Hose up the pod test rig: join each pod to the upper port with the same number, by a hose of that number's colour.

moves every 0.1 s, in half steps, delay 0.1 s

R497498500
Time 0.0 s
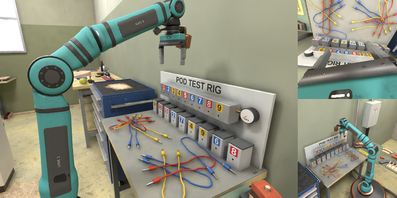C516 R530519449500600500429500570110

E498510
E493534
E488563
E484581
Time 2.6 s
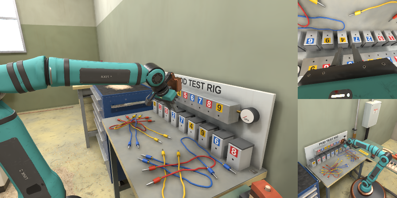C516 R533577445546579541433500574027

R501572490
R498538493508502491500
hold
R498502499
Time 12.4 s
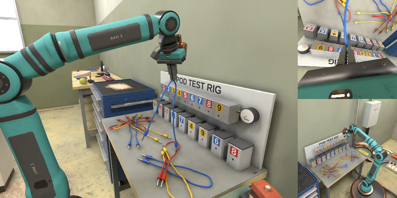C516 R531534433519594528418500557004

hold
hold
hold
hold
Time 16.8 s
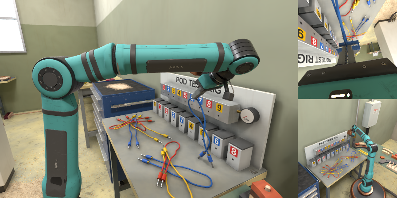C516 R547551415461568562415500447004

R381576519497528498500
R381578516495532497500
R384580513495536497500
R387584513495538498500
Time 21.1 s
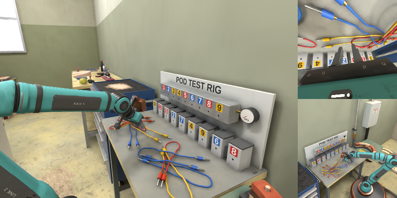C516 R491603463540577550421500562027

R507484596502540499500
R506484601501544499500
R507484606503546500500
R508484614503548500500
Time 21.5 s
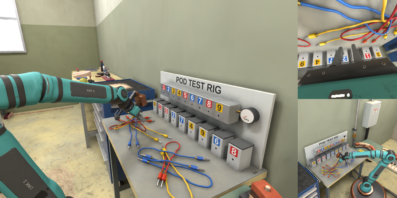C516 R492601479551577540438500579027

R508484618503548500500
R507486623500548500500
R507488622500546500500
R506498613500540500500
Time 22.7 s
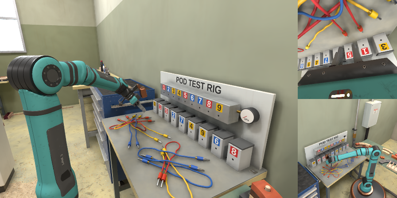C516 R494600514563576514478500598027

R538540502498484510500
R552566504496476516500
R548580504496474517500
R531578501495478515500
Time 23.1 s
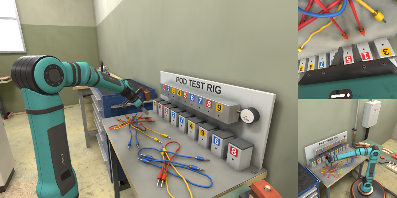C516 R500607515557580518470500595027

R515568499496486513500
R505554498496494509500
R501538498499498508500
R499526497500500506500
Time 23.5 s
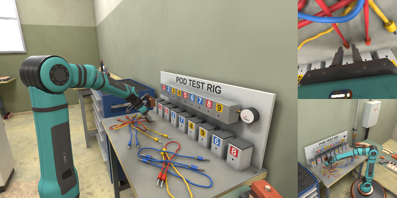C516 R503619515550584520462500593027

hold
hold
R499498497500500500473
hold
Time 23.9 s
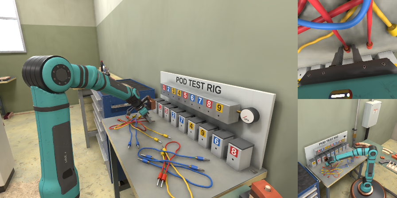C516 R503621515548586520462499593025

R498498499
hold
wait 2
R502476496
R509456495502500496500
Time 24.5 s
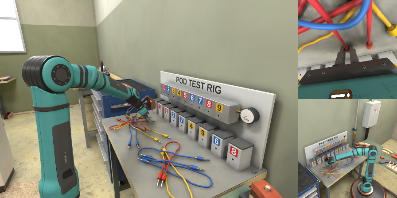C516 R503621515548585520462500593014

R530446491505498487500
R551454486510496476500
R569470485512494470500
R574486490512494470500
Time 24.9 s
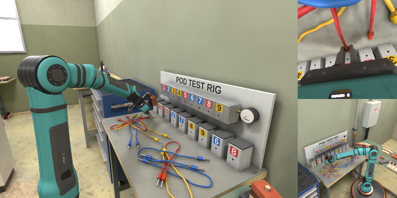C516 R508614514554581523461500592014

R565500500509496480500
R551508507
R532506508
hold
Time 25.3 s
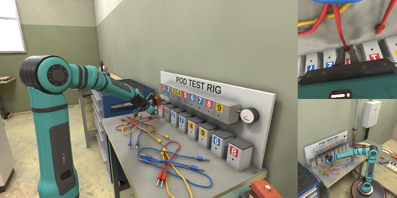C516 R519614514562573528459500591014

R504498500501500498500
hold
hold
hold
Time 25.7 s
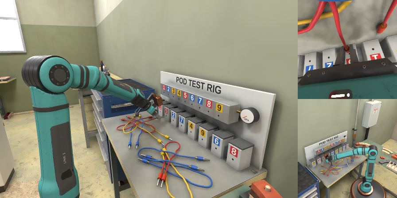C516 R520614514563573528459500591014

R506496501502500496500
R514494504503498493500
R519496506
R521496507
R523498508503500497500
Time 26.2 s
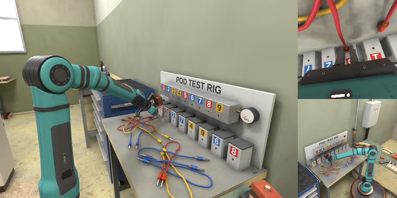C516 R522614515564571529458500591014

R526496510
R526496510502500496500
R526496510
R528498511502500496500
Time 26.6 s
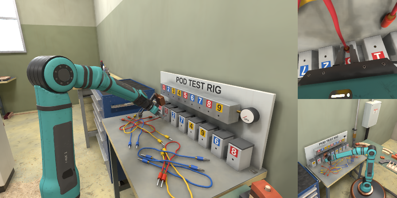C516 R526614517565570530458500591014

R535498514502500495500
R535498514
R537498515
R535498514
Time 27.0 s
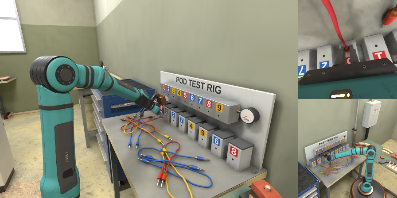C516 R528614518565570530458500591015

R534500513505500494500
R526500510
R523500508
R515498505502500495500
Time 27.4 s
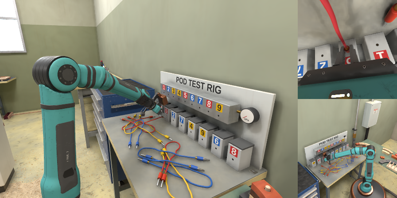C516 R530614519565570530459500591015

R508498501501500498500
R503496499500500500500
R499496497499500502500
hold
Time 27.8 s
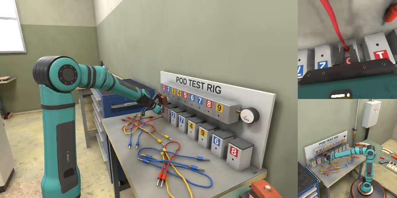C516 R530614519565570529459500591014

hold
hold
hold
R512498503502500495500
R523500508504500491500
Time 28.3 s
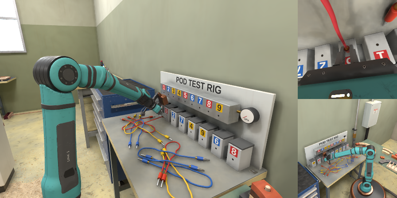C516 R530614519564571529459500591014

R525500509
R526500510
hold
hold
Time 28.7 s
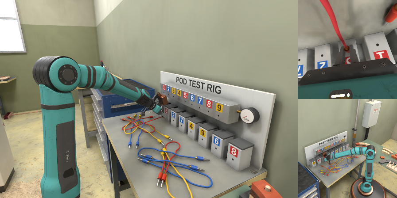C516 R530614519565570529459500591014

hold
hold
hold
hold
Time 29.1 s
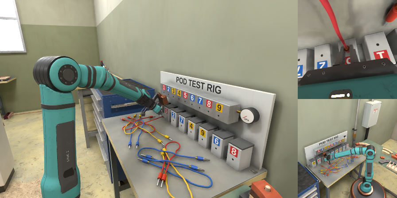C516 R530614519565570529459500591014

R514498504504500495500
R504498502503500499500
R499498497502500501500
R497496497499500502500
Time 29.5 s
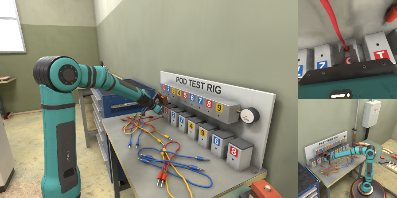C516 R530614519565570530459500591014

R497496497
hold
hold
hold
hold
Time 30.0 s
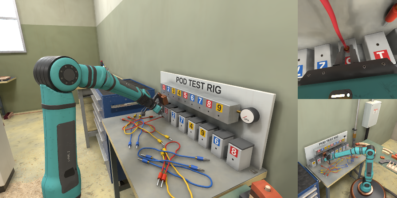C516 R530614519565570529459500591014

R497496497500500500513
hold
hold
hold
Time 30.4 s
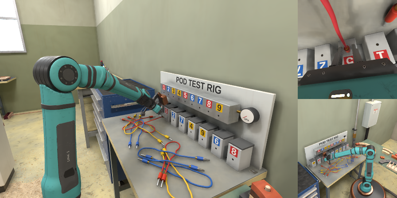C516 R530614519565570529459500591027

R495496496
R480480486
R461462474500502500500
R447452458502514501500
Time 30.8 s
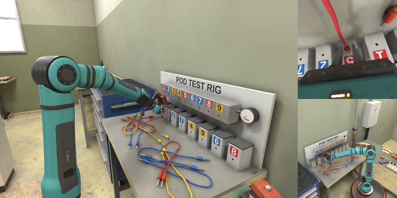C516 R528613518565571529459500591027

R442456448501530503500
R443466445499542502500
R448474444499546502500
R452480445499548502500
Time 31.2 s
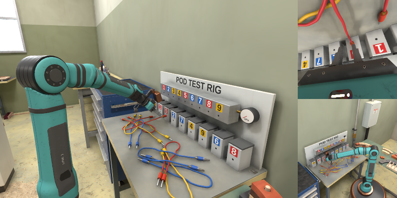C516 R519606510568571519474499596027

R454482444500550502500
R457484444498550502500
R457486446498550502500
R459486447498550502500
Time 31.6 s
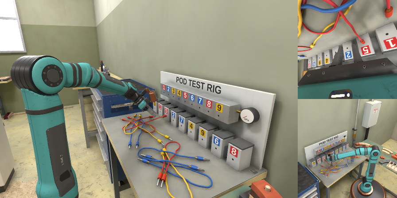C516 R511603501570572500501499600027

R459488448500550502500
R459490446500550502500
R459490447500548502500
R459490447499548502500
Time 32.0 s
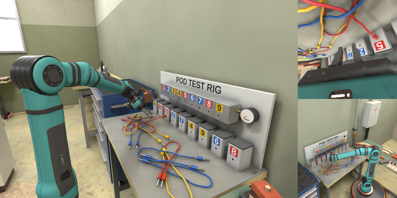C516 R505602492566572481529499596027

R459490448499548503500
R461492447499550503500
R461492448501550502500
R461492446501550502500
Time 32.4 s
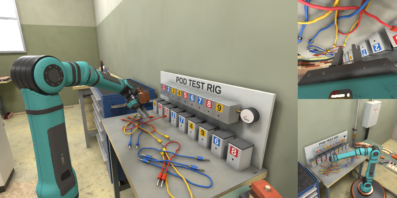C516 R498600484558573463554500584027

R461490447500550500500
R460490447498550501500
R460492447500550503500
R460492446500550503500
